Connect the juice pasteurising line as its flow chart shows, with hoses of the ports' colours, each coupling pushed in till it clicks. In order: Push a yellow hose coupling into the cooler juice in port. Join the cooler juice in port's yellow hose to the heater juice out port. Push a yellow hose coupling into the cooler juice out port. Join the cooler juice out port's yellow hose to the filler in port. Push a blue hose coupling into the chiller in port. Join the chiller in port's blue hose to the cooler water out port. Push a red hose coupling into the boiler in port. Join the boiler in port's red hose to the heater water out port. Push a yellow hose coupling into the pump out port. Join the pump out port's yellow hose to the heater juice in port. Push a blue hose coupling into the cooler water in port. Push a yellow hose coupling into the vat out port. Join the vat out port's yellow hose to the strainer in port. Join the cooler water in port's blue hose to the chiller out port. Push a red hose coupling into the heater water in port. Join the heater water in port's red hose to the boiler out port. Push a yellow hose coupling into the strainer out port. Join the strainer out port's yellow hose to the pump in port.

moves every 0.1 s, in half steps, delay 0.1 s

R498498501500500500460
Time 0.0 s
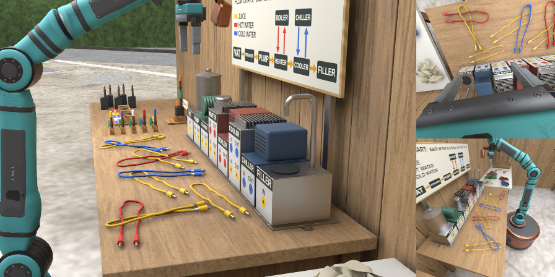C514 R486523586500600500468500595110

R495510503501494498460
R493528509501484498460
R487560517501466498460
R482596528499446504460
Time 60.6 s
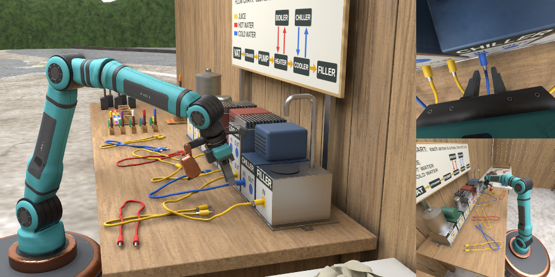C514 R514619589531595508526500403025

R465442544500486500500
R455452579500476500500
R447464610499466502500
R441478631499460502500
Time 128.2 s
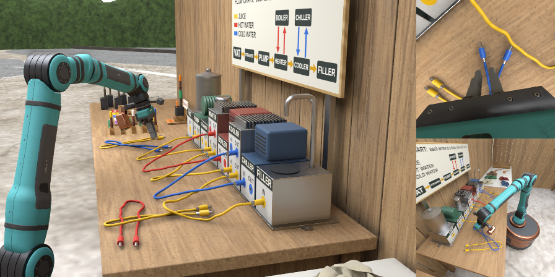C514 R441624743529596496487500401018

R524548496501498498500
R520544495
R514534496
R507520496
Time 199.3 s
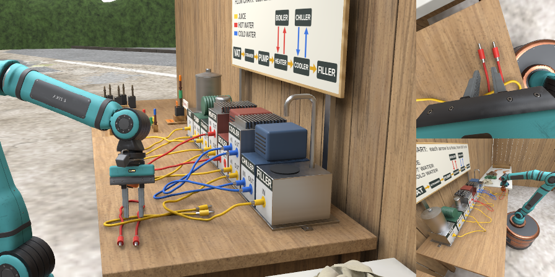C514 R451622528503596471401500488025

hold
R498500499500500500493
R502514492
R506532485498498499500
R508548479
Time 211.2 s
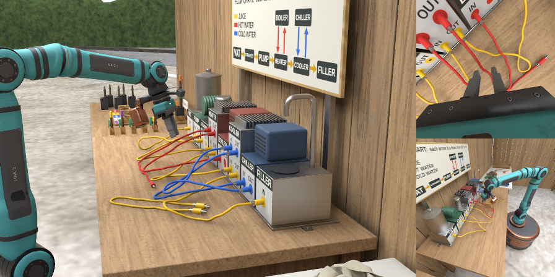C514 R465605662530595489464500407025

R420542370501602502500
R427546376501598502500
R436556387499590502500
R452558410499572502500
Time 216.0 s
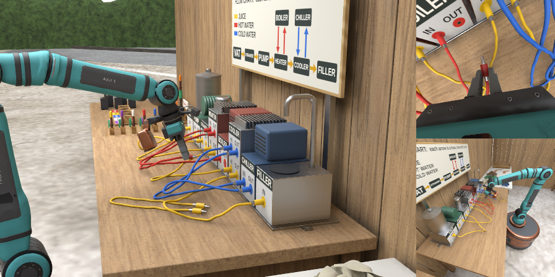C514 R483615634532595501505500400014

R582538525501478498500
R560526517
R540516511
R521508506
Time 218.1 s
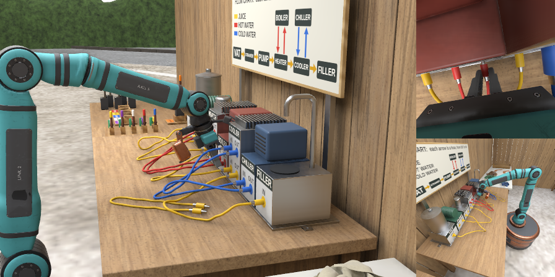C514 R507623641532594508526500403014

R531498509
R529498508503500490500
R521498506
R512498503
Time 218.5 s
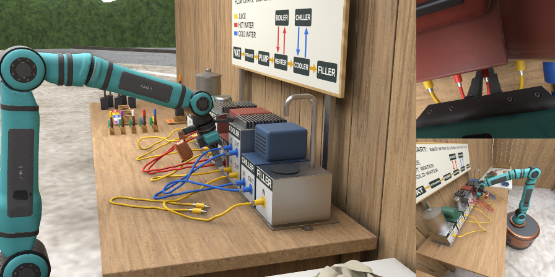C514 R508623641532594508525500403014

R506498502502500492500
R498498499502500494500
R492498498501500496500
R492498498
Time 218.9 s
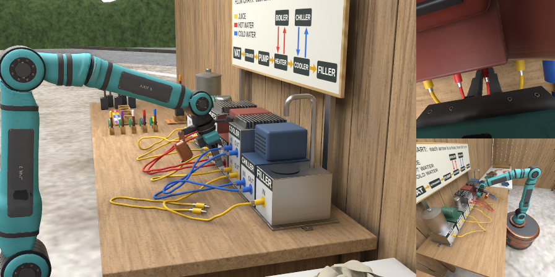C514 R508623641533594508525500403014

hold
hold
R496496499500500500500 B500500500
hold
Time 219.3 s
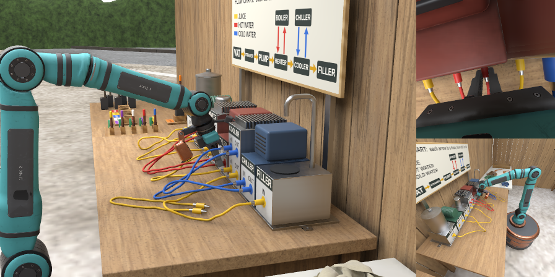C514 R508623641533594508525500403014

hold
hold
R498498499
hold
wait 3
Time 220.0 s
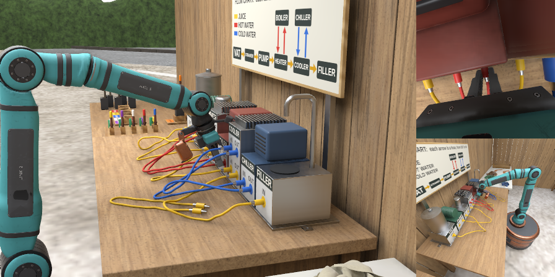C514 R508623641533594508525500403014

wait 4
R498498499500500500511
hold
hold
hold
R496492499
R493484496
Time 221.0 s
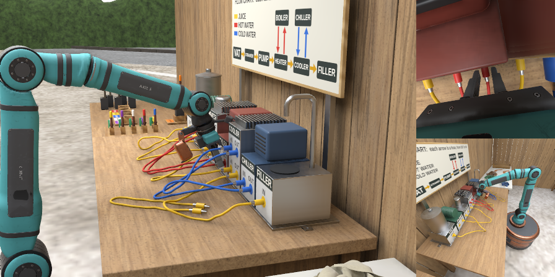C514 R508623641533594508525499403025

R485468494
R480450490
R471432484
R458416472500502500500
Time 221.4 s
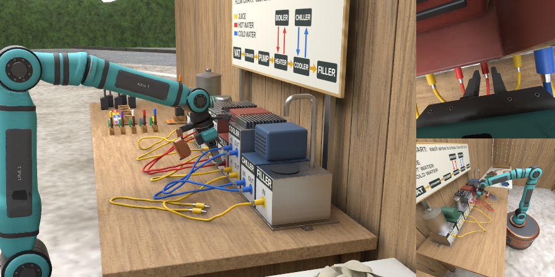C514 R506618640533594508525500403025

R443408451500506500500
R427406428500512500500
R418412407500516500500
R418420392500520500500
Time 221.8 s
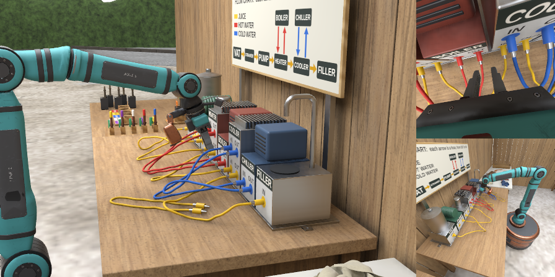C514 R497604632534594507521500402025

R423430381501524502500
R433442369501526502500
R444458360499528504500
R452478352499530504500
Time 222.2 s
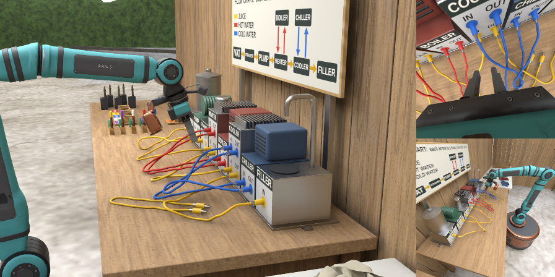C514 R485593613534594504508501400025

R463504349499532504500
R473532351499534502500
R479560359499532502500
R488586372498530501500
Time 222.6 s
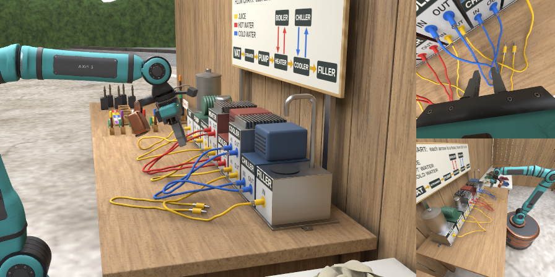C514 R479594589532595498491501400025

R494606388498526501500
R501620409498522501500
R503616430499516502500
R503596453499510502500
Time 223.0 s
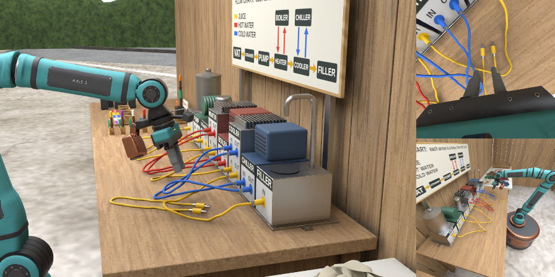C514 R478611571531595493477501403025

R502568471
hold
R499514496500502500500
hold
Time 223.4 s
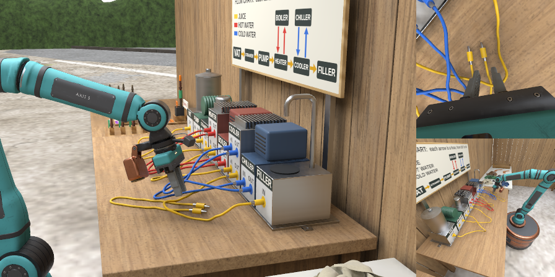C514 R479622567530595493474501403025

R498500499
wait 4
R496498501
hold
hold
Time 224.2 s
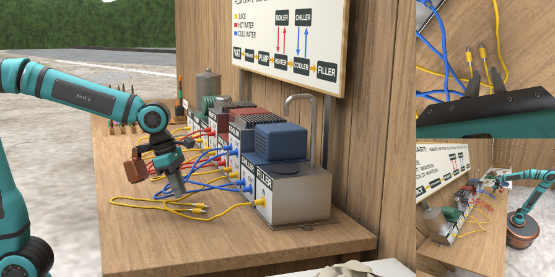C514 R479622566530595492473501404025

hold
hold
R509516496498500499493
R518532495
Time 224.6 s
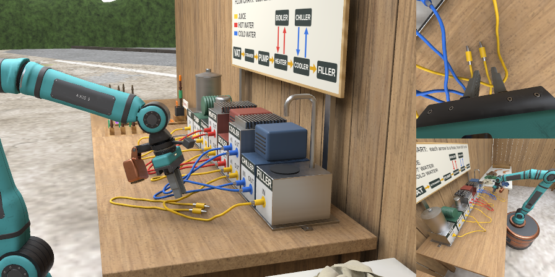C514 R478622567530595492473501404022

R525548492498502499500
R525554492
R520548495
R514536496
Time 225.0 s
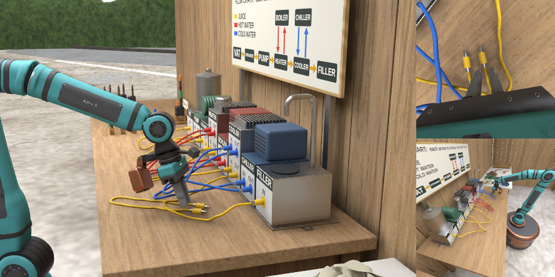C514 R483631565530595491473500404018

R507522498
hold
hold
hold
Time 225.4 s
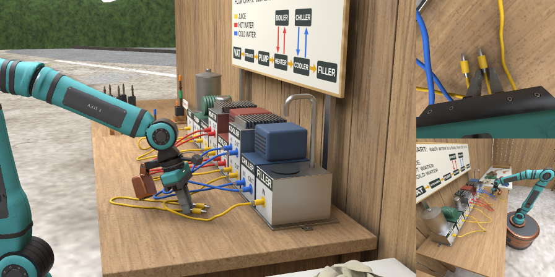C514 R484634565530595491472500404018

hold
R498498501500500500482
hold
hold
R498498499
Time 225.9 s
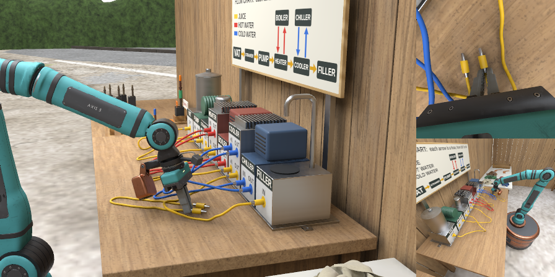C514 R484634565530595491472500404008

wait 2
R498484499
R500468500
R502434501
R508402502500498500500
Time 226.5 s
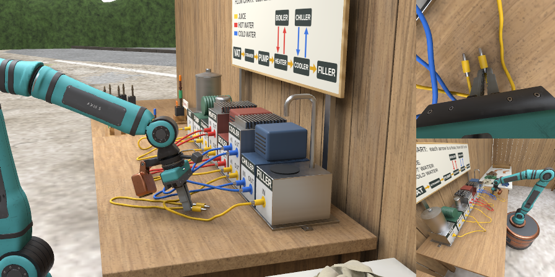C514 R484630565530595491472500404008

R513368506
R517348507500498500500
R521334508500498500500
R521330508500496500500
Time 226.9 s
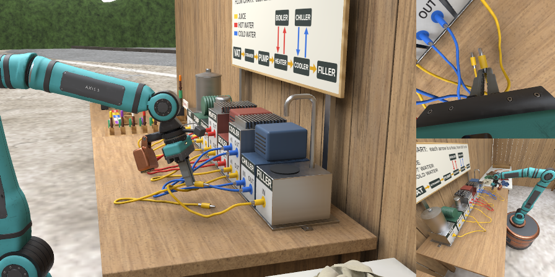C514 R487607566530595492474500404008

R521328506
R521328508500496500500
R521328508
R519332514500496500500
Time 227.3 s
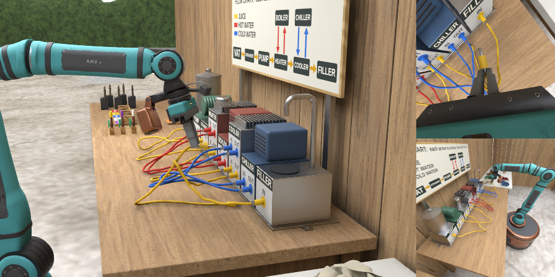C514 R491579567530595492475500403008

R506350531501494498500
R492378552501492498500
R467428582501490498500
R446478605500488500500
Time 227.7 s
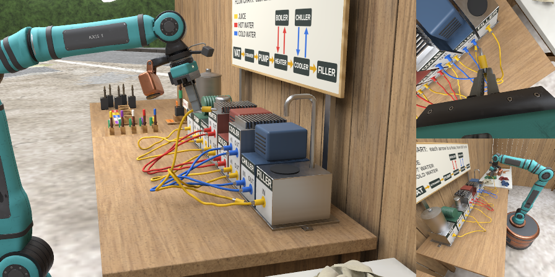C514 R490559574530595493479500402008

R430520624500488500500
R420544631500486500500
R416558636502486501500
R414564636502486501500
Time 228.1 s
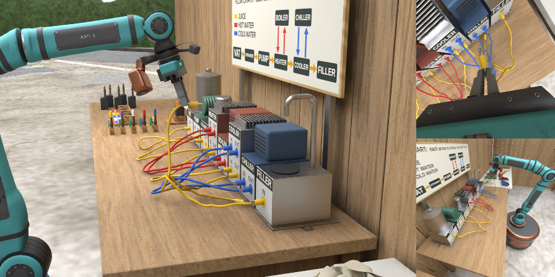C514 R479564595531595494486499401008

R416566636502486501500
R414566636502486501500
R416566636502486501500
R414566636502486501500
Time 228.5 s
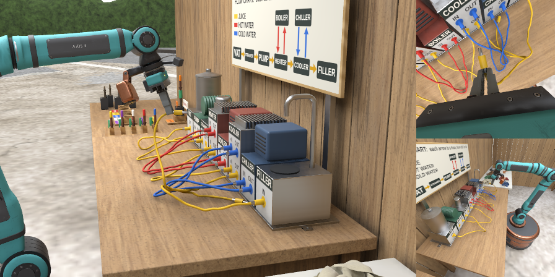C514 R466574617532595497493499400008

R416568636502486501500
R416568636502486501500
R416568636502486501500
R420568640503486503500
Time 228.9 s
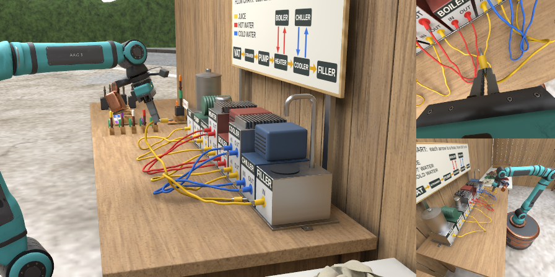C514 R453585639533594499501499400008

R435568642503486503500
R458570642501484502500
R496572642502484501500
R527572640502484501500
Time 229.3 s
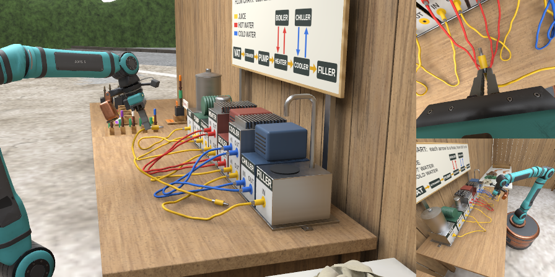C514 R445597662532595502509499400008

R557570638502484501500
R575570633502484501500
R584568629502486499500
R588566622502486499500
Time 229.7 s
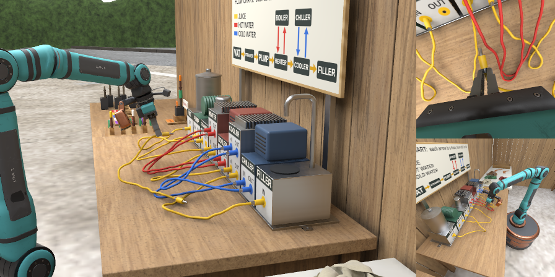C514 R456608684532595505518499402008

R590566608502488499500
R591564590502490499500
R586554563
R578542540
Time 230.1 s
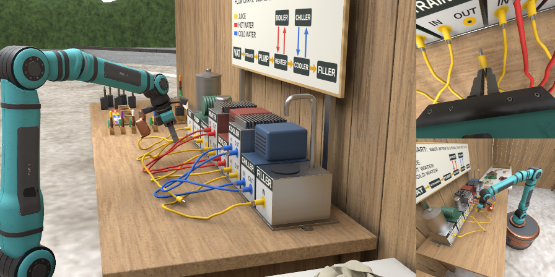C514 R469618699532595507523500403008

R561528521
R543516510500500500500
hold
hold
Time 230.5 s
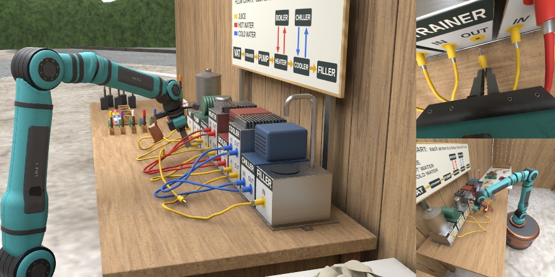C514 R479623704532595508524500403008

R502498499
hold
hold
hold
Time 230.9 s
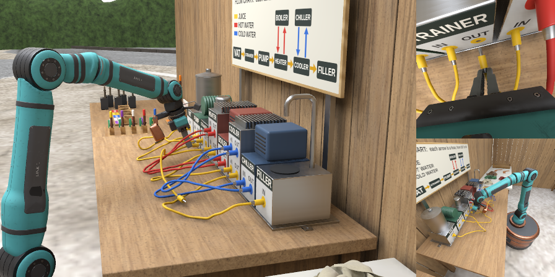C514 R479623704532595507524500403008

hold
hold
R499496496
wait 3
R506496500
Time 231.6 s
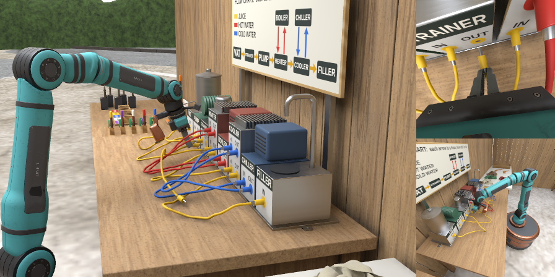C514 R479623703532595507524500403008

R514496502
R520496503502500501500
R522498504
R520496503
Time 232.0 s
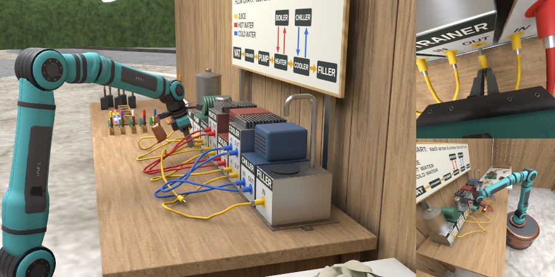C514 R482623704531595508524500403008

R516496502
R510496501
hold
hold
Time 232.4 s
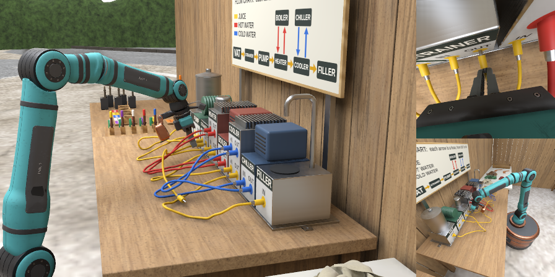C514 R484623705531595508524500403008

hold
R510496501
R518496503
R524496505501500496500
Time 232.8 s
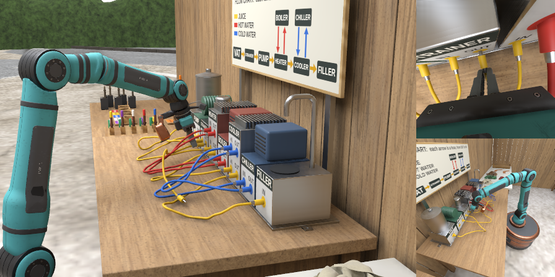C514 R485623705530595508524500403008

R526496505
R526496505502500494500
R528498506
R524498505502500492500
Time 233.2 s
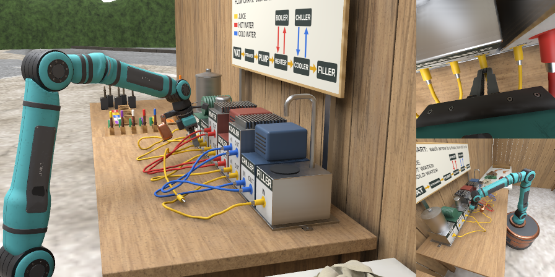C514 R487623706530595508524500403008

R520498503
R514498502
R506498500504500495500
R499498498
R493498496501500496500
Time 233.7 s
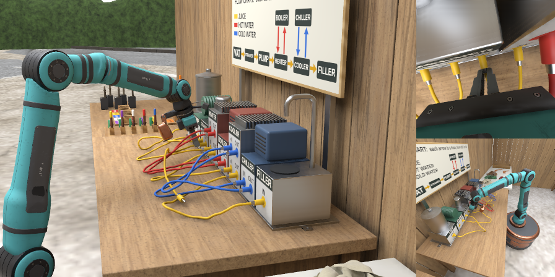C514 R487623706530595507524500403008

R493498496501500498500
hold
hold
hold
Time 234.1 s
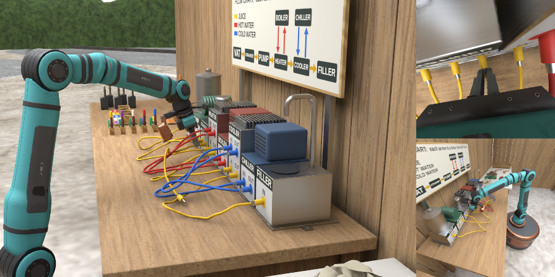C514 R487623705531595508524500403008

R497496497500500500500
hold
hold
hold
R497496497500500500517
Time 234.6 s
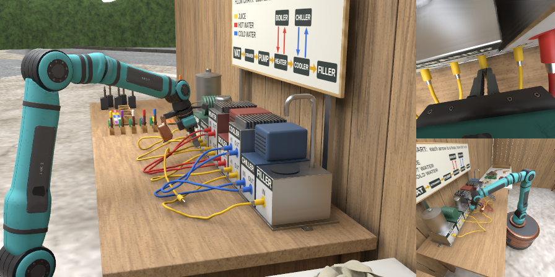C514 R487623705531595508524500403008

hold
hold
hold
R496494499
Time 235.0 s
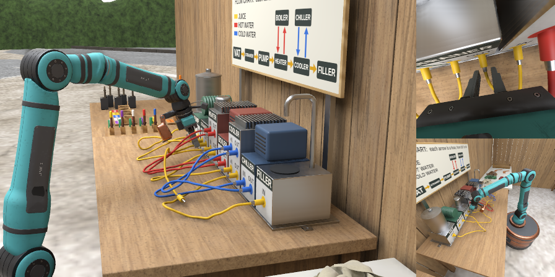C514 R486623705531595508524500403025

R493484496
R485470494
R478448488500502500500
R467430476500504500500
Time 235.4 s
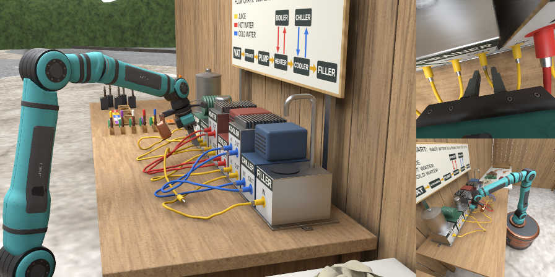C514 R485619705531595508524500403025

R452416457500510500500
R436412432500516500500
R425416404500526500500
R419424382500532500500
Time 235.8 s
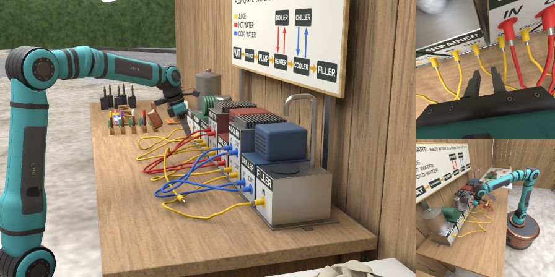C514 R476606696532595506516500401025

R421432366499538502500
R429440353499542502500
R444446345499546502500
R458454337499550502500
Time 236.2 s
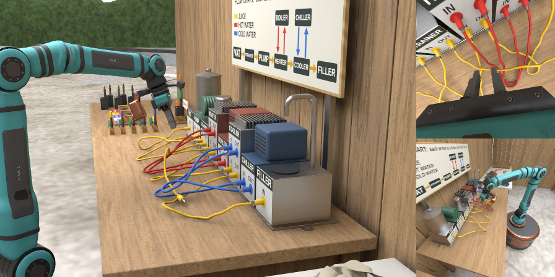C514 R464596673532595499494501400025

R475462331499554502500
R488470328498558501500
R497484325498560501500
R505496325498560499500
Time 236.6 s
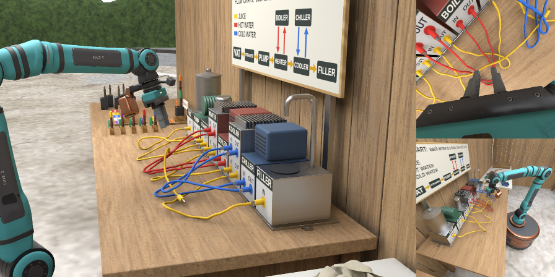C514 R461591650530595490468501405025

R513512327500560500500
R520528331500558500500
R527546335499558502500
R532562341498556501500
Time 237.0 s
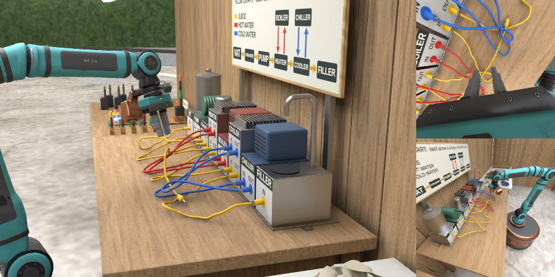C514 R464594619524595481436501423025

R536580350498554501500
R538594363498548499500
R539606382498542499500
R535606406498534499500
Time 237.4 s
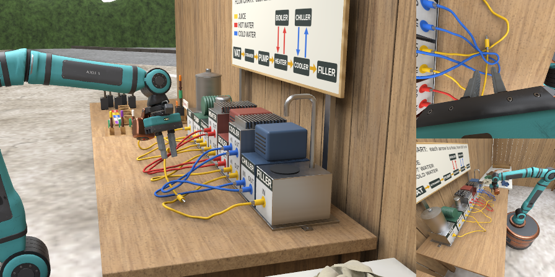C514 R470609596517595475417500444025

R527592433498526499500
R518568457500516500500
R510538478
R505518489
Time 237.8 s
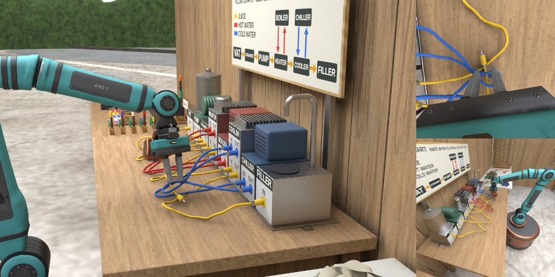C514 R473621587513595473411500454025

hold
hold
hold
R498498499
hold
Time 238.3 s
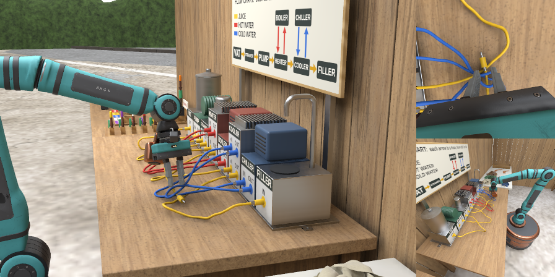C514 R474622587513595473411500454025

hold
R499498502
hold
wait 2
R504514493506500502497
